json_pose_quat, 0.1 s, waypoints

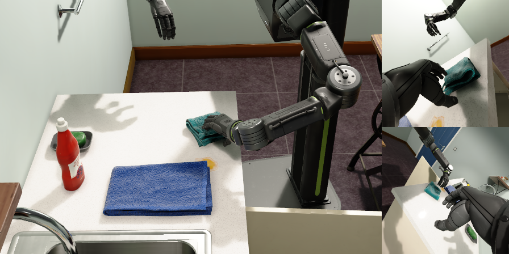R 463 77 1113, -4 20 -98, -20 96 21, 41, tips 13 13 105, 18 66 105, 3 66 105, -11 66 102, -23 67 92. L 366 439 956, 20 -42 -88, -39 79 -47, 56, tips 13 -6 104, 18 -74 105, 3 -74 105, -11 -74 102, -24 -76 91. Camera 606 1724 1990, -10 -79 -61, -99 15 -4
{"right": {"position": [0.463, 0.077, 1.113], "rotation": [0.010, 0.101, -0.989, -0.103], "gripper": 0.041, "thumb": [0.013, 0.013, 0.105], "index": [0.018, 0.066, 0.105], "middle": [0.003, 0.066, 0.105], "ring": [-0.011, 0.066, 0.102], "little": [-0.023, 0.067, 0.092]}, "left": {"position": [0.366, 0.439, 0.956], "rotation": [0.052, -0.219, 0.946, -0.234], "gripper": 0.056, "thumb": [0.013, -0.006, 0.104], "index": [0.018, -0.074, 0.105], "middle": [0.003, -0.074, 0.105], "ring": [-0.011, -0.074, 0.102], "little": [-0.024, -0.076, 0.091]}}

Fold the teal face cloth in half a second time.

{"right": {"position": [0.463, 0.076, 1.113], "rotation": [0.009, 0.103, -0.990, -0.099], "index": [0.018, 0.065, 0.105]}, "left": {"position": [0.377, 0.437, 0.955], "rotation": [0.029, -0.244, 0.962, -0.122], "gripper": 0.068, "thumb": [0.013, 0.001, 0.104], "index": [0.018, -0.080, 0.105], "middle": [0.003, -0.080, 0.105], "ring": [-0.010, -0.081, 0.102], "little": [-0.023, -0.081, 0.090]}}
